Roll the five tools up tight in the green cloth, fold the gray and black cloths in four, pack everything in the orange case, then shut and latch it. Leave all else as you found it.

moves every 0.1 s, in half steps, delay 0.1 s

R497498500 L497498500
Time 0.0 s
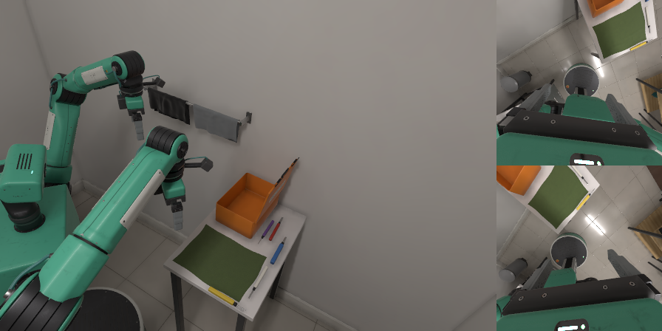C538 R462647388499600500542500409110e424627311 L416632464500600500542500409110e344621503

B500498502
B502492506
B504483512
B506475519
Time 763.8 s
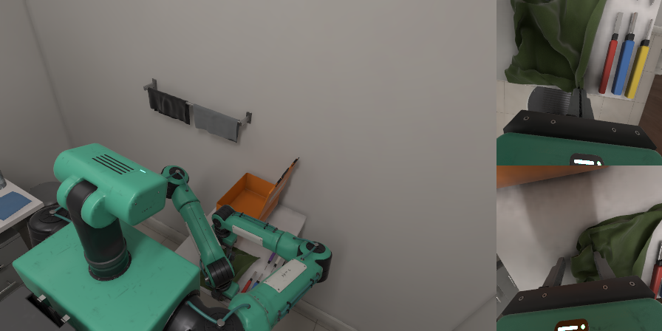C538 R496760439500600500588500453056e565683382 L502756391510598518588500453002e445679453

R499498499
R499498499500500500495
hold
R499498499501500499494
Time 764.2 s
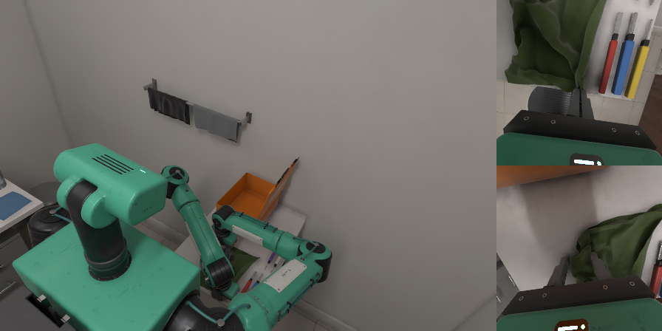C538 R496760439500600500588500453045e565683382 L502756391510598518588500453002e445679453

hold
R499498499500500500494
hold
hold
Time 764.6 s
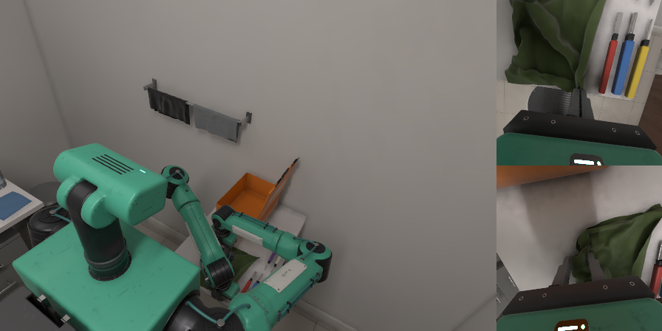C538 R496760439500600500588500453033e565683382 L502756391510598518588500453002e445679453

hold
R499498499500500500494
hold
R497498500500500500494
hold
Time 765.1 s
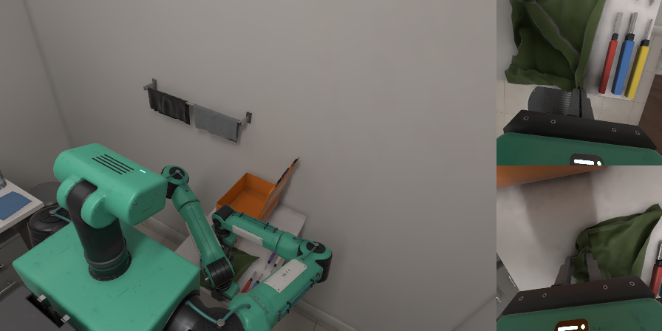C538 R496760439500600500588500453027e565683382 L502756391510598518588500453002e445679453

hold
hold
R499498499500500500494
hold
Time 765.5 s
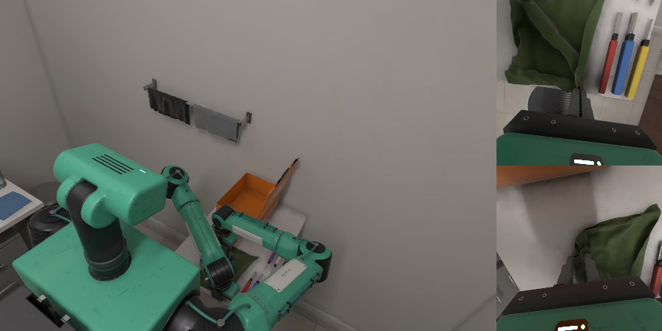C538 R496760439500600500588500453015e565683382 L502756391510598518588500453002e445679453

R499500499501500499495
hold
R499498499
hold
R499498499500500500497
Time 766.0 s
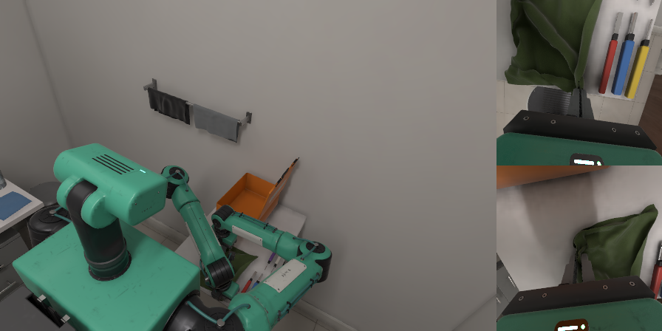C538 R496760439501600500588500453010e565683382 L502756391510598518588500453002e445679453

R499498499500500500497
R499498499500500500497
hold
hold
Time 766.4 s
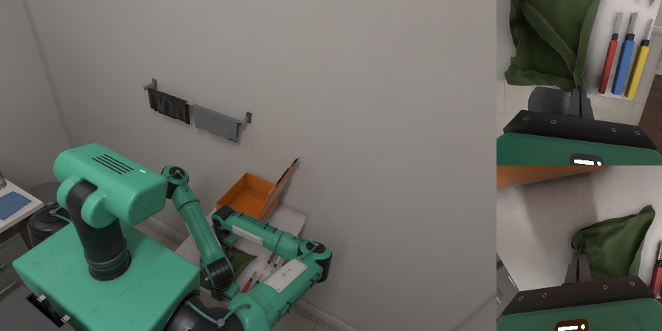C538 R496760439500600500588500453003e565683382 L502756391510598518588500453002e445679453

hold
R497496500
R499492501500500500504
R499488504
R499488504
R499488501
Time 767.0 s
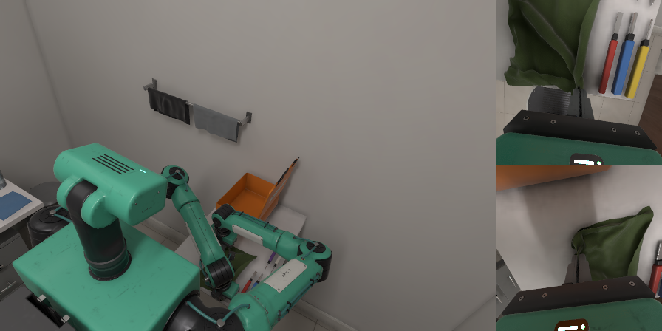C538 R496758439500600500588500453003e565682382 L502756391510598518588500453002e445679453

R499488501
R499488501
R497488503
R497488503
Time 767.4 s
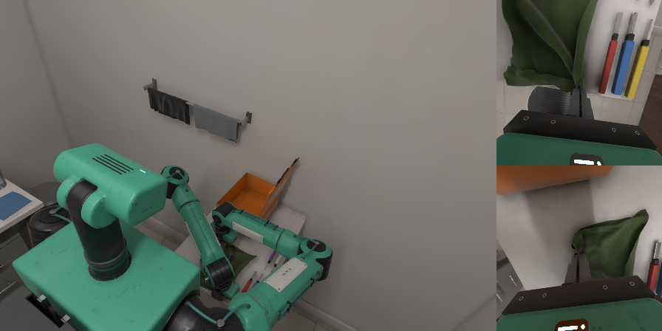C538 R496756440500600500588500453003e565681382 L502756391510598518588500453002e445679453

R499488504
R500488503
R499488501
R497488503
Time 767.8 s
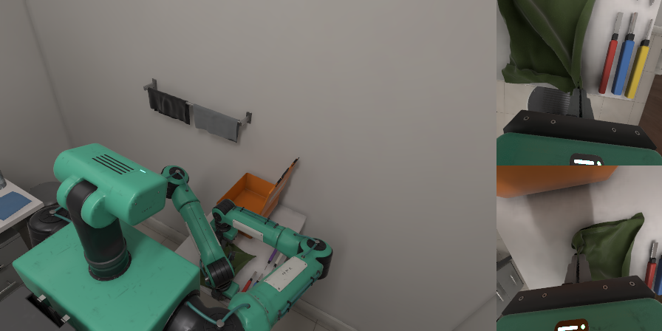C538 R496754441500600500588500453003e565680383 L502756391510598518588500453002e445679453

R499488504
R499488504
R499488501
R499488501
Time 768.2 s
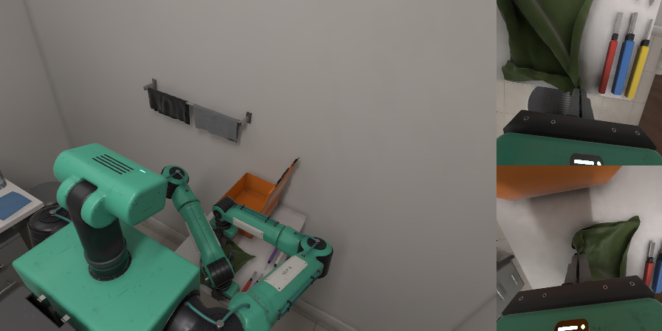C538 R496752442500600500588500453003e565679383 L502756391510598518588500453002e445679453

R499488501
R497488503
R497488503
R497488503
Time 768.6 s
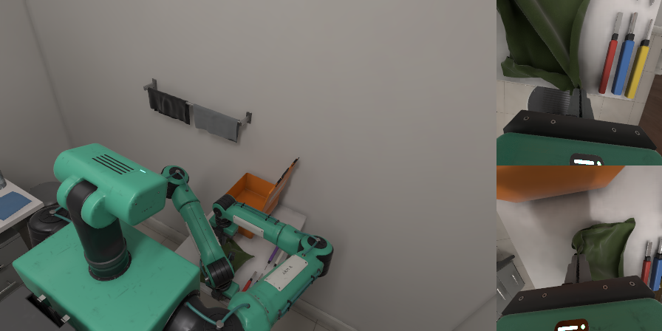C538 R496749443500600500588500453003e565678384 L502756391510598518588500453002e445679453

R499488504
R499488504
R497488503
R496490504
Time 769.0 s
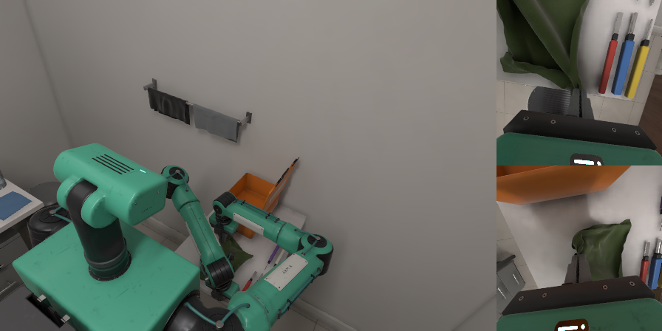C538 R496747444500600500588500453003e565677384 L502756391510598518588500453002e445679453

R494492506
R493494507
R493494510503500500500
R493494510
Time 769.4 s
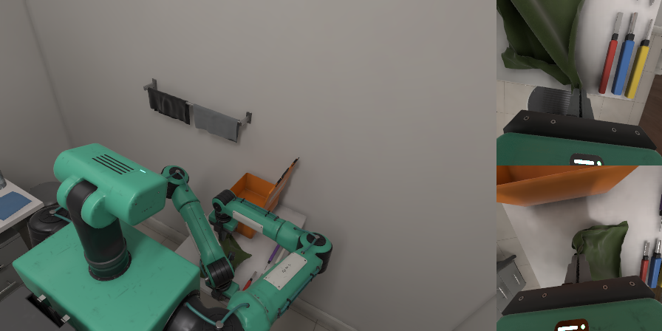C538 R495746445500600500588500453003e564676385 L502756391510598518588500453002e445679453

R493494507
R493494507501500499500
R495494509
R493496510501500499500
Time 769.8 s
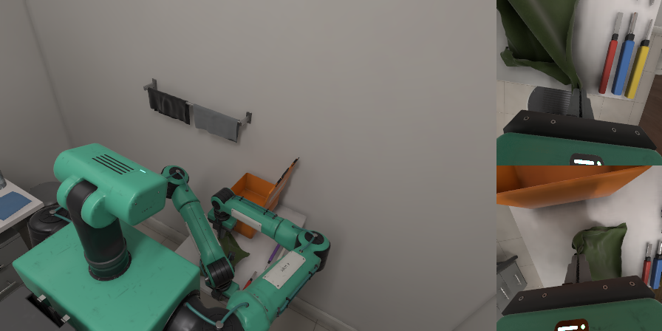C538 R494745447501600502588500453003e562676386 L502756391510598518588500453002e445679453

R492496509
R492494509503500500500e492492509
R495494509
R495494509501500499500
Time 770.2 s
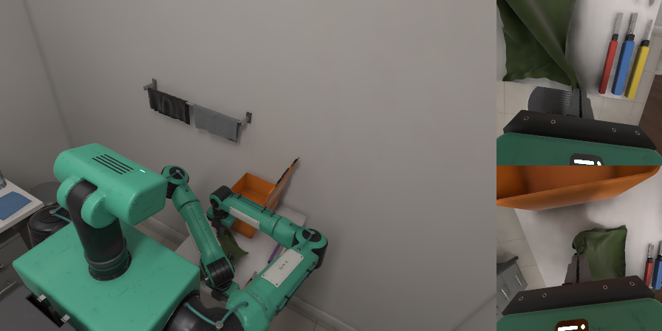C538 R493744450501600502588500453003e561675388 L502756391510598518588500453002e445679453

R492494509
R492494509503500500500
R493494510
R493492510503500500500
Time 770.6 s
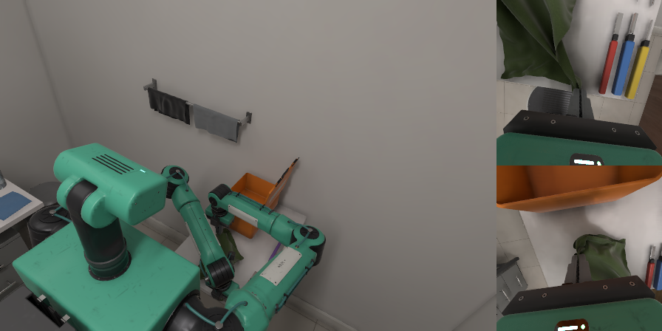C538 R492743451502600503588500453003e559674389 L502756391510598519588500453002e445679453

R493492510
R501500496 L499498499500500500500
hold
hold
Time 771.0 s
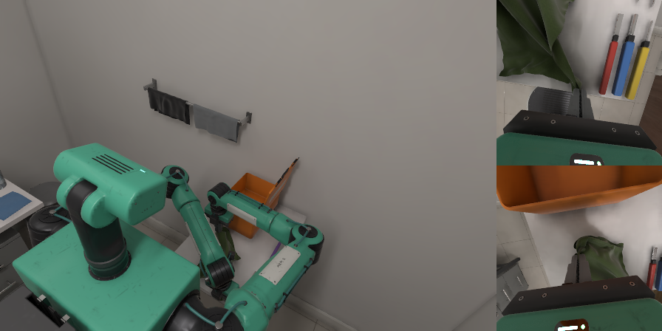C538 R491743452502600504588500453003e559674390 L502756392510598519588500453002e445678453

hold
hold
hold
hold
hold
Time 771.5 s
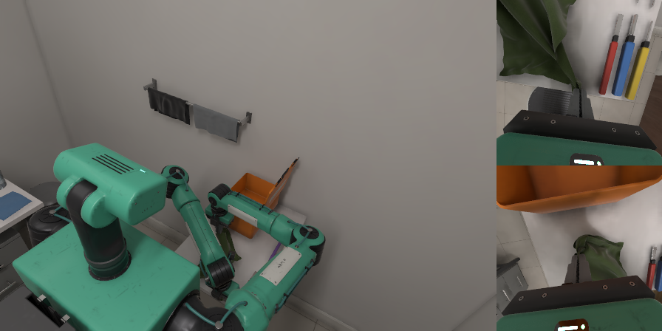C538 R491743452502600504588500453003e559674389 L502756392509598519588501453002e445678453

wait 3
R499496501501500499500 L498500496499500499513
L498500496499500499528
L499498499
L497498500500502500500
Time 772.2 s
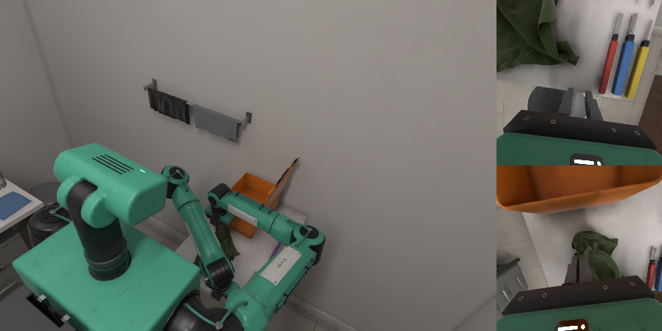C538 R491743452502600504588500453003e559674390 L502756391510598519588500453030e445679453

hold
L499498499
hold
hold
R500480497 L493486499501500499507
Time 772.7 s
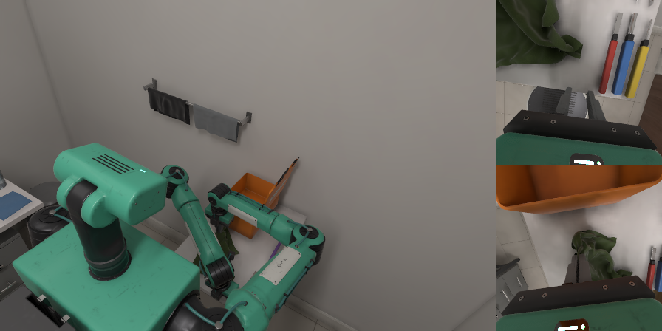C538 R491743452502600504588500453003e559674390 L502756391510598518588500453030e445679453

R503462497 L486474497503500497513
R504454498 L483468498506498497500
R503454497497500500500 L483468498506498497507
R503454497 L484470496506500497500
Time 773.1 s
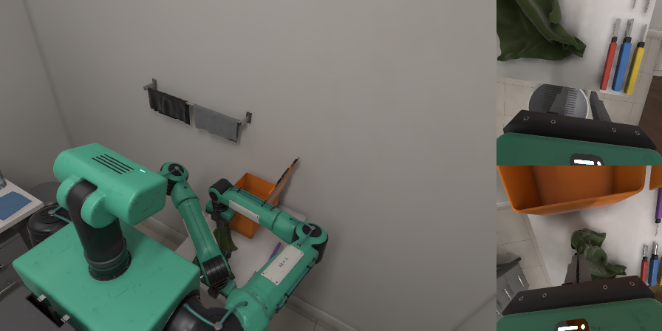C538 R492735452502600504588500453003e560671389 L500750391512597521588499453050e444676454

R504456498 L483470500506500497505
R506456503499500501500 L481470515508500497500
R507454504e503472500 L477472530510500496505
R509454505497500500500 L474472536511500494500
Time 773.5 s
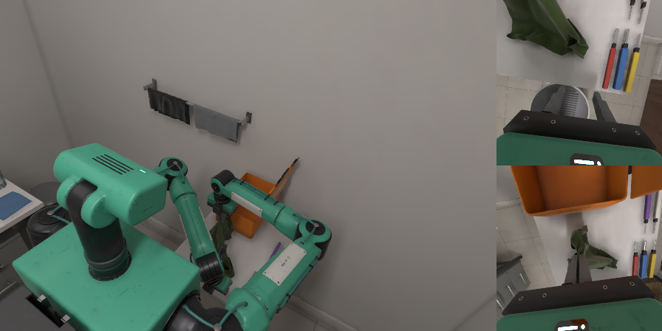C538 R494726453501600503588500453003e561666389 L496744393514595526588500453060e444671456

R509452505497500500500 L473472537514500494505
R509452505 L474470539514500494500
R509454505499500501500 L475470537511500494505
R509454505 L475470537511498494500
